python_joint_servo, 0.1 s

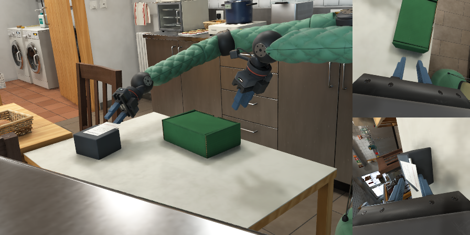R joints 79 62 -88 76 106 -19 -111, 1022 -557 91, 83 32 -46, -43 -16 -89, 37. L joints 98 23 -96 101 -81 56 -9, 753 -162 177, 8 -50 -87, -99 -9 -4, 30. Torso joints 510. Camera 1503 698 529, -49 -81 -32, -84 54 -8
right.servo_j([1.375, 1.081, -1.531, 1.321, 1.844, -0.335, -1.942])
right.gripper.move(0.037)
left.servo_j([1.708, 0.407, -1.673, 1.761, -1.422, 0.971, -0.157])
left.gripper.move(0.030)
torso.move(0.510)

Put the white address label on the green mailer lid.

right.gripper.move(0.031)
